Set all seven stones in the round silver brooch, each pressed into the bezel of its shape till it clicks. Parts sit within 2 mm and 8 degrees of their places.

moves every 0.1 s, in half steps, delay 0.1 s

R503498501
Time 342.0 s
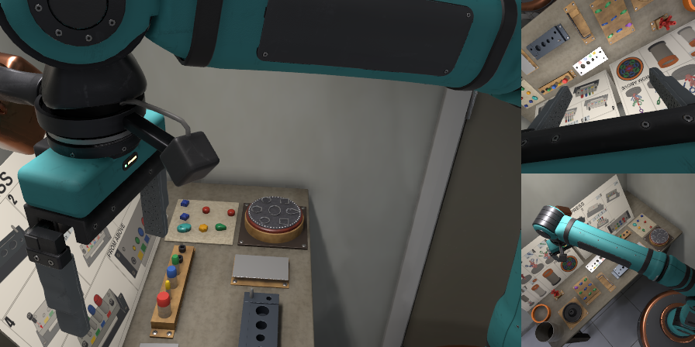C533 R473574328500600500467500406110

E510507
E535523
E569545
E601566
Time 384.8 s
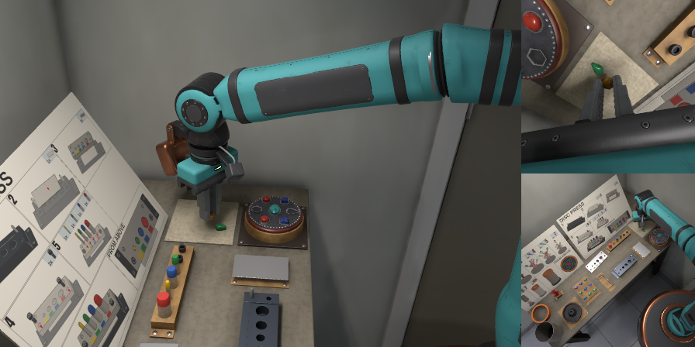C533 R483641441500600500436499423015

R602476523500486500500
R593492521502486499500
R572506516502488499500
R550508511502492499500
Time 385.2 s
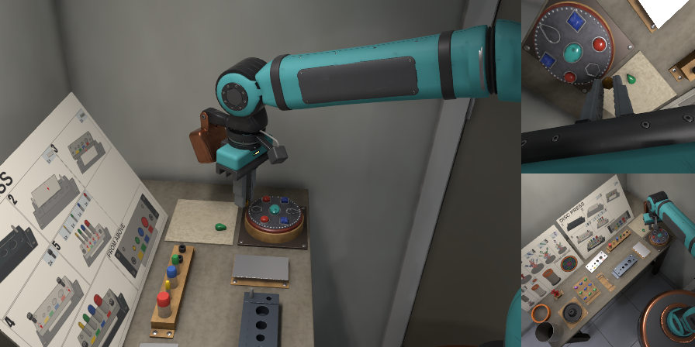C533 R499639445499600500443499418015

R528506505
hold
hold
hold
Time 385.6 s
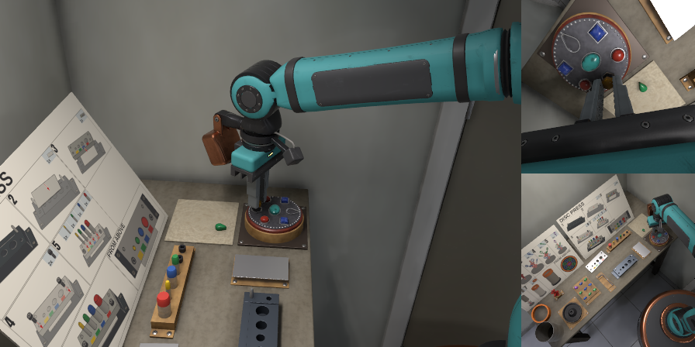C533 R503640446500600500444500417015

R502504499500498500500
R502510499
R502514499
R502514499
R502514499
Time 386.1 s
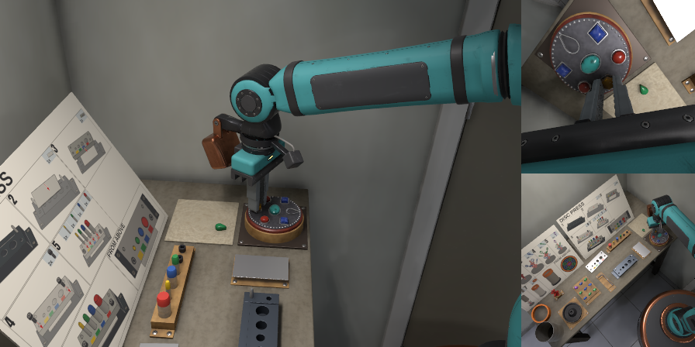C533 R503642446500600500445500416015

R502514499
R502516499
R502522499
hold
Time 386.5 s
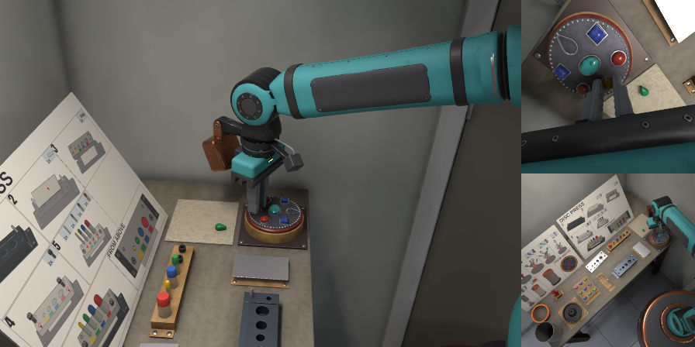C533 R503643446500600500445500416015

hold
R502508499
R502500499
R502498499
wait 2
R502498499500500500510
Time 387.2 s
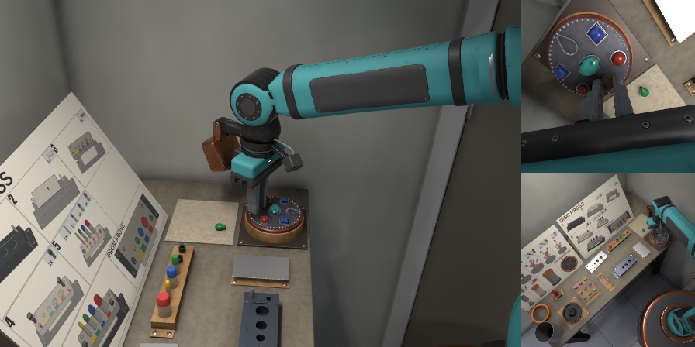C533 R503643446500600500445500416015

R502498499500500500508
hold
hold
R502494499
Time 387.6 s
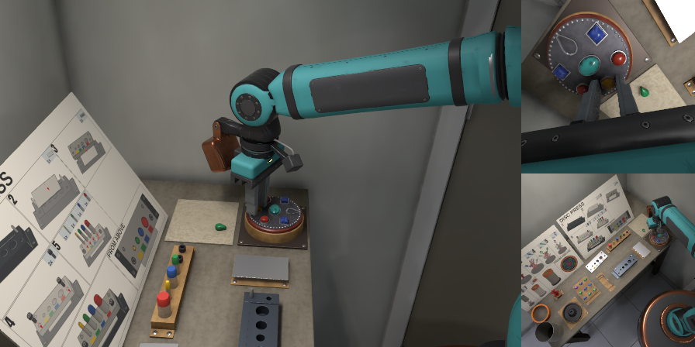C533 R503643446500600500445500416023

R496486498
R485476495500498500500
R456474488500488500500
R429482479500474500500
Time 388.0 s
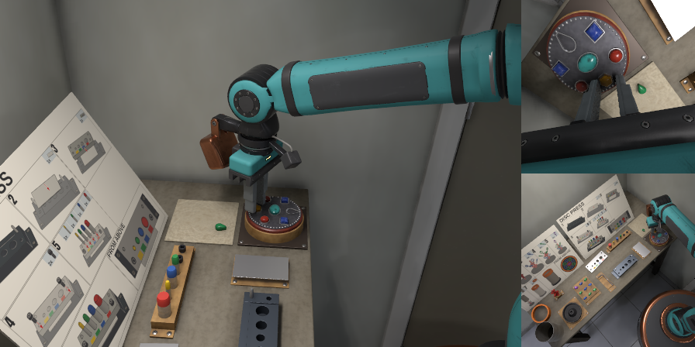C533 R500640445500600500447500415023

R417510477500458500500
R424534479500450500500
R448544485500452500500
R470540490499462503500
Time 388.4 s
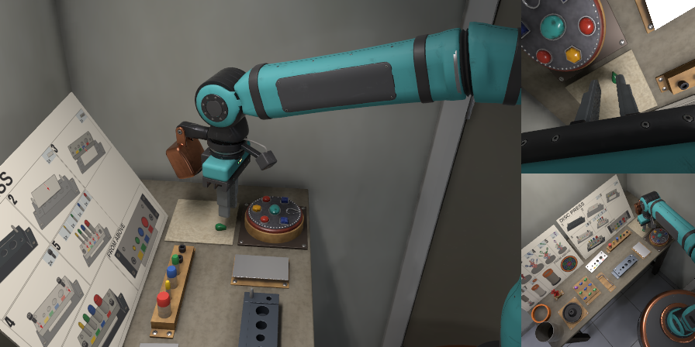C533 R486644441501600500471500404023

R490524495499476502500
R498510499
hold
hold
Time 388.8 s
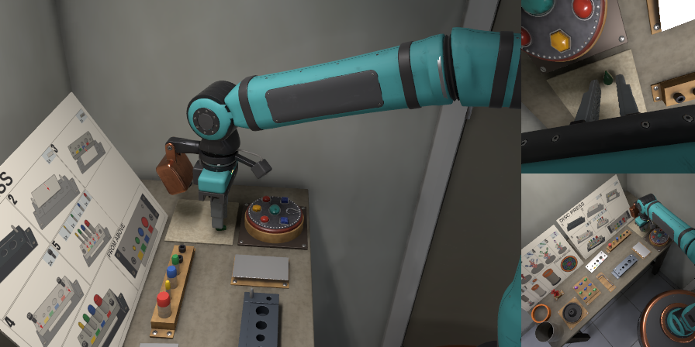C533 R485648441500600500482500402023

hold
R502504500
R502512500
R502516500
R502514500
hold
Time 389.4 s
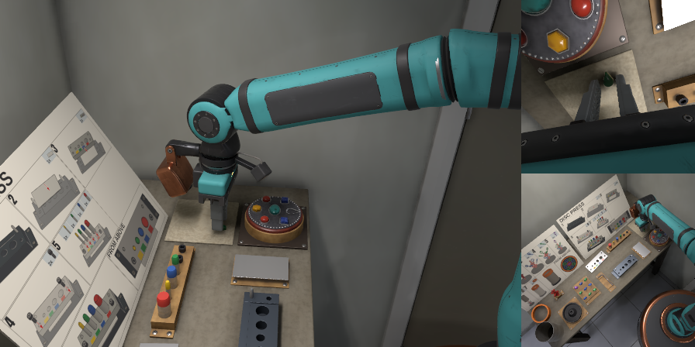C533 R485650441500600500482500402023

hold
hold
hold
R502498498500500500477
hold
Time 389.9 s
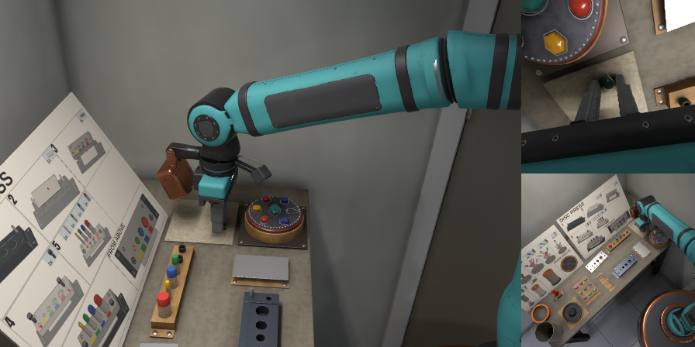C533 R485651441500600500482500402015

hold
R502498500
R502492500
R504480499
R514462501500498500500
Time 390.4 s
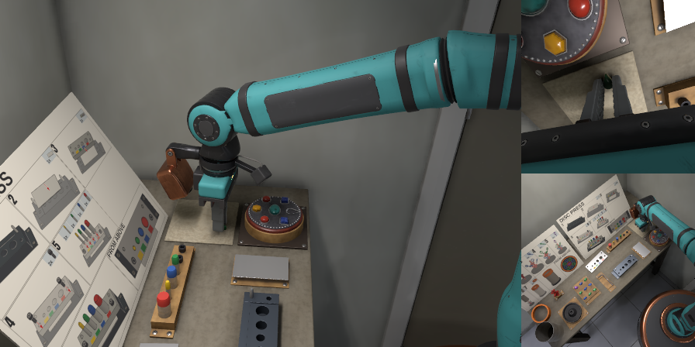C533 R485650441500600500482500402013

R531444502
R556438506500494500500
R579442508500492500500
R599458511500490500500
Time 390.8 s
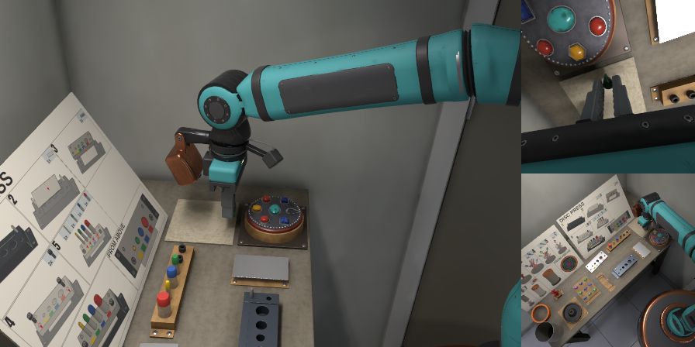C533 R493640442499600499485499401013

R609476511502490500500
R609492511502492500500
R598502510502492498500
R579508507500492498500
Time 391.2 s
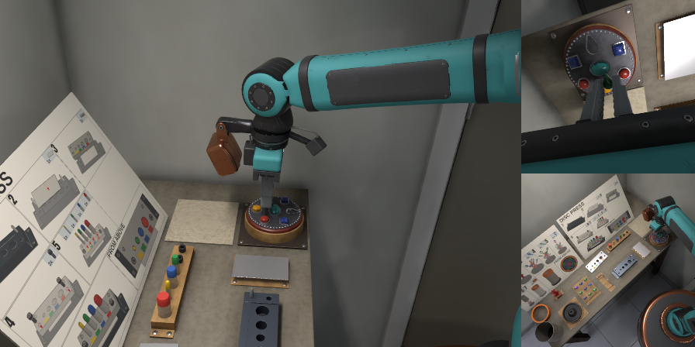C533 R511638444499600500490500401013

R559510506
R538508503500496500500
hold
hold
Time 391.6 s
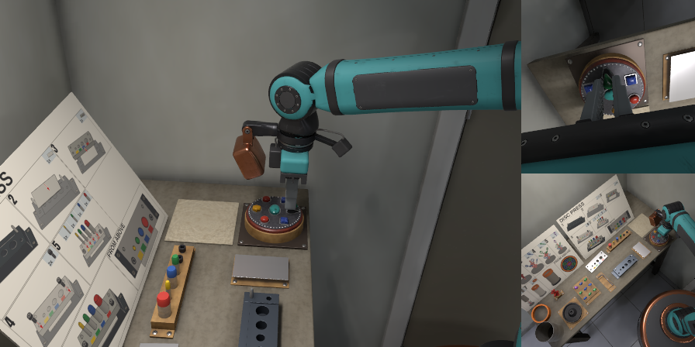C533 R519640445499600500493500400013

hold
hold
R502504498
R502512498
R502516498
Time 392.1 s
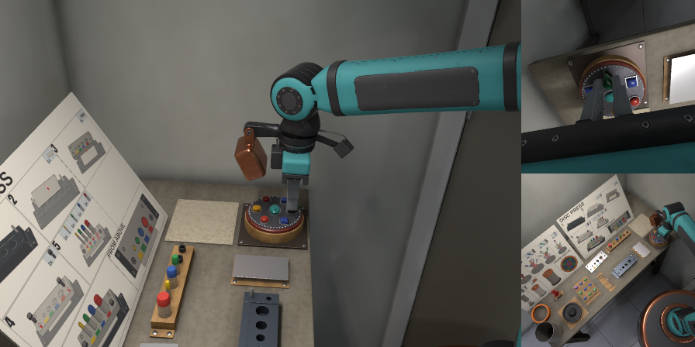C533 R520641445500600500493500400013

R500514500
R502514500
R502514500
R502518500
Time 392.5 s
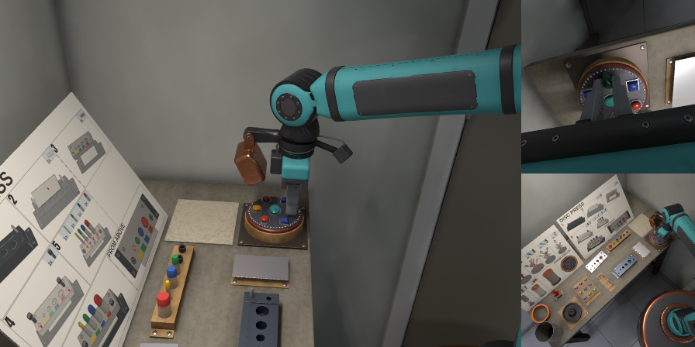C533 R519643445499600500493500400013

R502522500
hold
hold
R502508500
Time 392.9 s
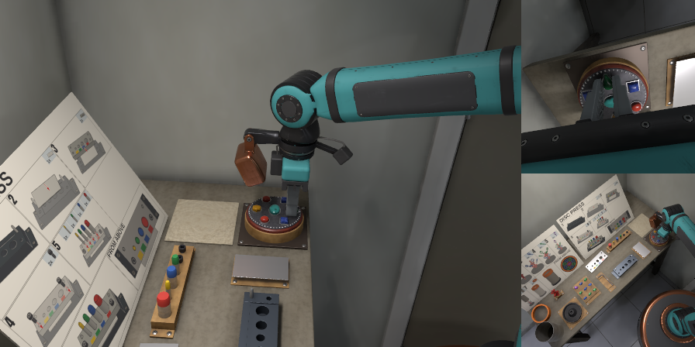C533 R519643445500600500493500400013

R502498500
hold
R502496500
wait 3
R502496500500500500510
hold
hold
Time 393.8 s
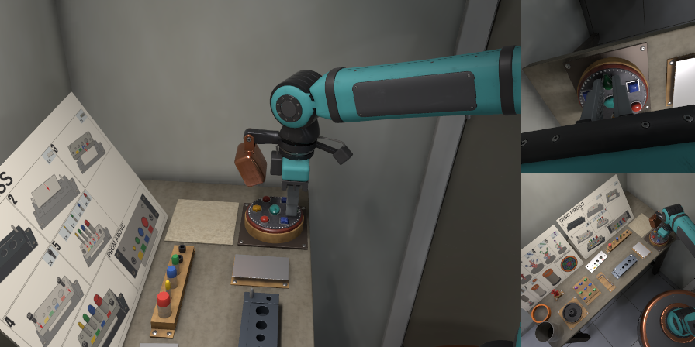C533 R519643445500600500493500400023

hold
hold
R502488498
R502472498
R504446496
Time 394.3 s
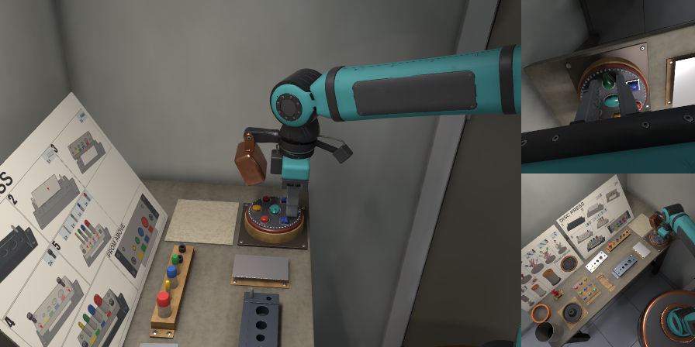C533 R520641445500600500493500400023

R508424495
R515406491
R521398489
R527402484
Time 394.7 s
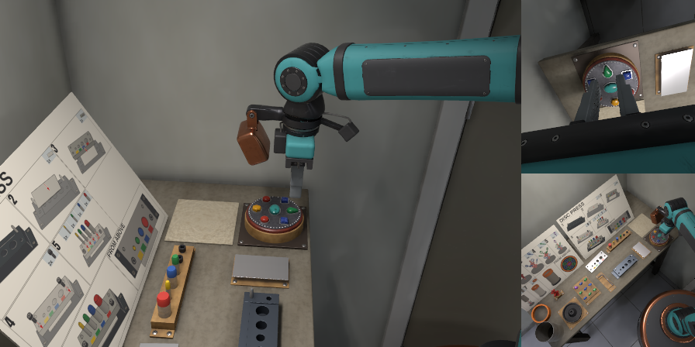C533 R522627443500600500493500400023

R527414484
R523436486
R517456491
R512476495
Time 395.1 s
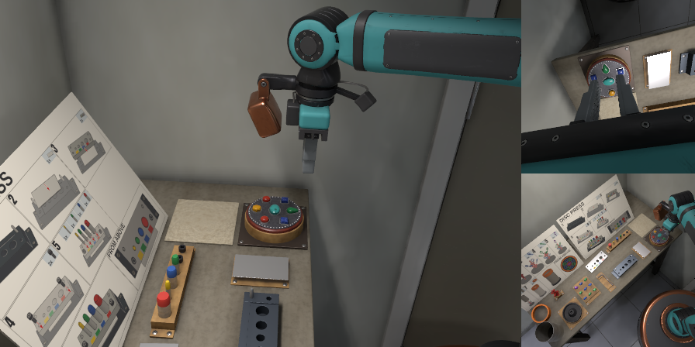C533 R525614441500600500493500400023

R506488498
hold
R502498498
hold
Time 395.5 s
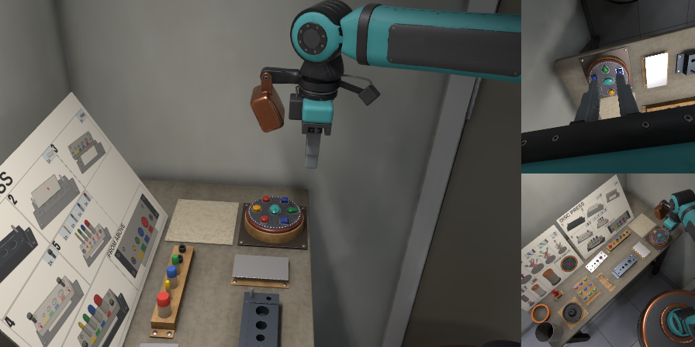C533 R526613441500600500493500400023

hold
hold
hold
hold
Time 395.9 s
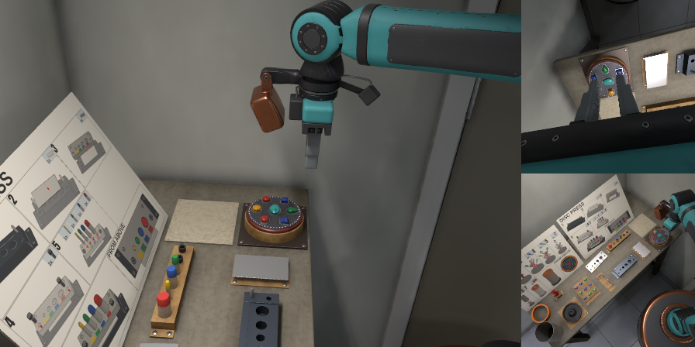C533 R526613441500600500493500400023

hold
hold
hold
hold
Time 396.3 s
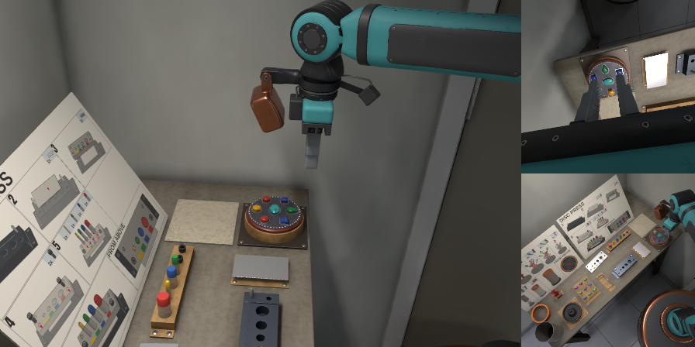C533 R526613441500600500493500400023

done
